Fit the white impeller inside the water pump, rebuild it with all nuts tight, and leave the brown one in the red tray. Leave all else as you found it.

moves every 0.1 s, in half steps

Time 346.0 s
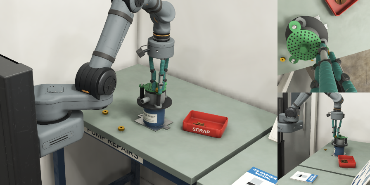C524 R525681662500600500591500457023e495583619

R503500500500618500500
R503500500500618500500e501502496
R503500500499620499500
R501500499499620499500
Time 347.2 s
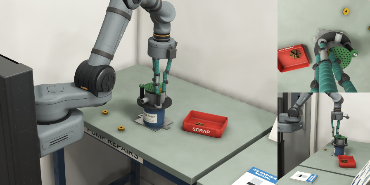C524 R526681662500600501400500499023e494581621

R500500500497612500500e500500503
R500500500499570501500
R500500500500524500500
hold
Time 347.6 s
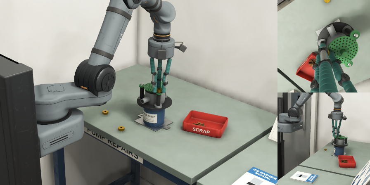C524 R526681662500600500414500550023e494581621

R500500500500500500490
R500500500500498500511
hold
R500500500500492500500
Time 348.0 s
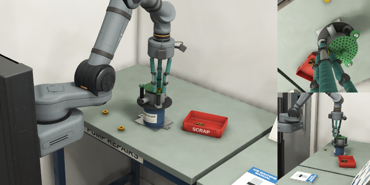C524 R526681662500600500413500550029e494581621

R500500500500450500500
R500500500500404500500
R500500500500386500500
R500500500500384500500
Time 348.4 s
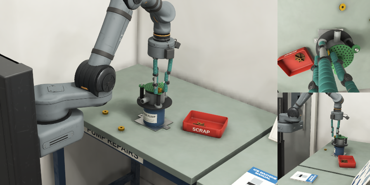C524 R526681662500600500400500493035e494581621

R500500500501382501500
R500500500501380501500
R500500500503380500500
R500500500503382500500
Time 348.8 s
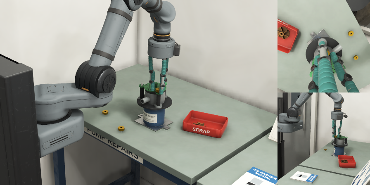C524 R526681662500600500443500418035e494582620

R500500500500380500500
R500500500500380500500
R500500500500380500500
R500500500501382501500
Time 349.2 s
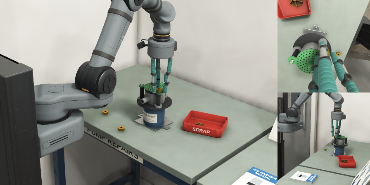C524 R526681662500600500530500404035e495582619

R500500500501382501500e505508491
R500500500500382500500
R501500499500382500500
R500500500501380501500
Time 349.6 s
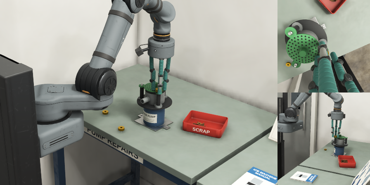C524 R526681662500600500593500463035e495583618

R499502501501382501500
R500500500500380500500
R500500500500382500500
R500500500500380500500
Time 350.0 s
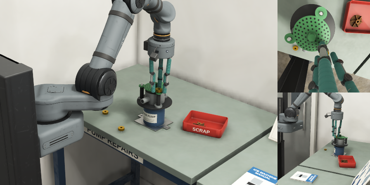C524 R526681662500600500587500550035e496584618

R500500500501380501500
R500500500501382501500
R500500500501382499500
R500500500501390499482
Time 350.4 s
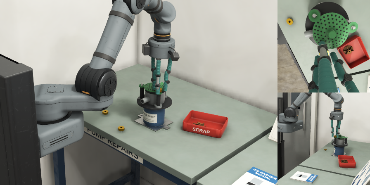C524 R526681662500600500515500599035e496584618

R499500499500432500500
R501500499500484500500
R500500500500546500500
R501500501500596500500e501504499
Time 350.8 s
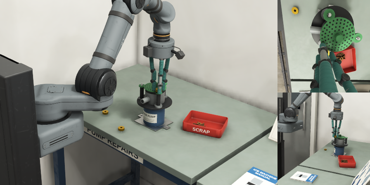C524 R525681662500600500500500600024e496584618

R501500501500616500500
R503500500500620500500
R503500500499618501490
R503500500499618501500
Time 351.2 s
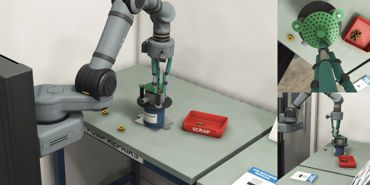C524 R525681662500600500577500564024e496584618

R503500500499620499500
R503500500499620499500
R503500500497618500500
R503500500499620501500e503502500
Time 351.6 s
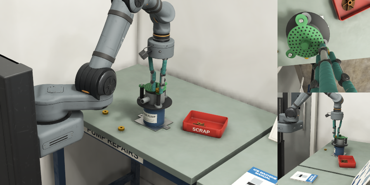C524 R525681663500600500598500480023e495583619

R503500500500620500500
R501500499499620499500
R501500499499618499500
R501500499497618500500
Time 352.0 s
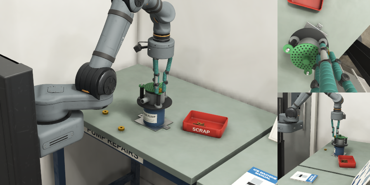C524 R525681663500600501545500411023e495583619

R501500499497620500500
R501500499497620500500
R501500499499618501500
R501500499497618500500e500500500
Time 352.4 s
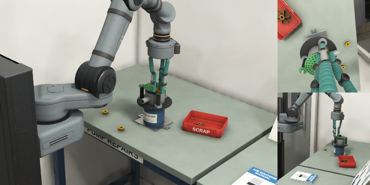C524 R526681662500600501458501409023e494582620

R501500499497620500500
R501500499499620501500
R500500500500618500500
R500500500497620500500
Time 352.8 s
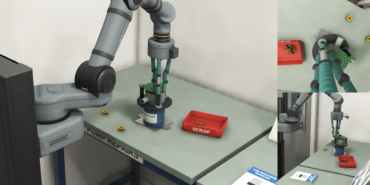C524 R526681662500600501403500477023e494581620

R500500500497618500500
R500500500499610501500
R500500500500570500500
R501500501500524500500
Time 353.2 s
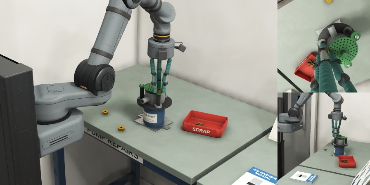C524 R525681662500600501413500549023e493581621

hold
hold
R501500501500500500511
R501500501500492500500
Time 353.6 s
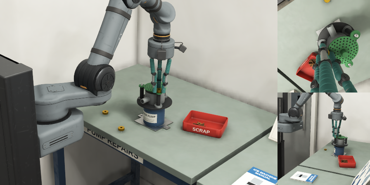C524 R525681662500600501414500550023e493581621

R501500501500450500500
R500500500500404500500
R499500499500384500500
R500500500500380500500
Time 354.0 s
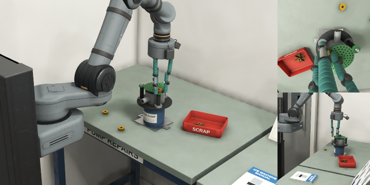C524 R526681662500600500400500494035e494581621

R500500500500380500500e505508491
R500500500501382501500
R499500499501382501500
R500500500501380501500
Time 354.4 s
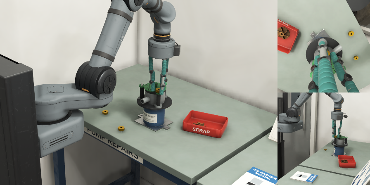C524 R526681662500600500443500418035e495582620

R499500501501380501500
R500500500501380501500
R501500499501382499500
R500500500501380499500
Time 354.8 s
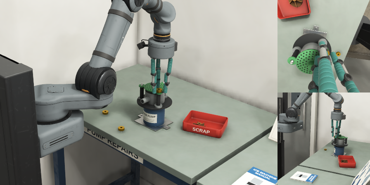C524 R526681662500600500529500404035e495583619

R500500500500380500500
R500500500501382501500
R500502500501382501500
R500500500500380500500
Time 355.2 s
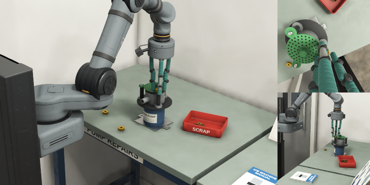C524 R526681662500600501593500463035e495583618

R500500500500380500500
R500500500500380500500
R500500500500382500500
R500500500500382500500
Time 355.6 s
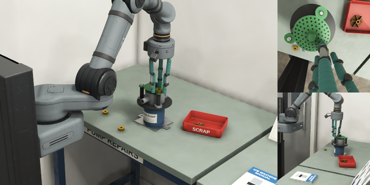C524 R526681662500600500587500550035e495584618

R500500500501382501500e504508493
R500500500501390501500
R501500499500430500500
hold
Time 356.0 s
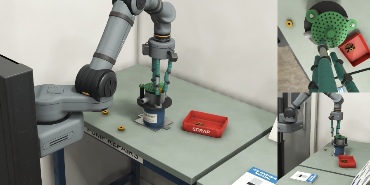C524 R526681662500600500530500595035e496585618

hold
hold
R500500500500500500482
hold
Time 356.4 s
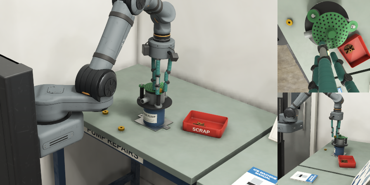C524 R526681662500600500529500596034e496585618

hold
hold
hold
hold
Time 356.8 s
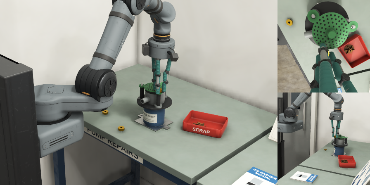C524 R526682662500600500529500596024e496585618

hold
R500500500500500500490
R500500500500508500500
R500500500500550500500
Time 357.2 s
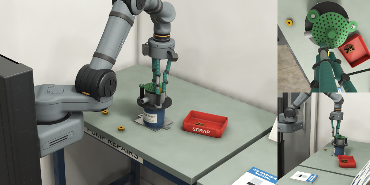C524 R526682662500600500531500595023e496585618

R500500500500594500500
R500500500500616500500
R500500500500618500500
R500500500499618499500
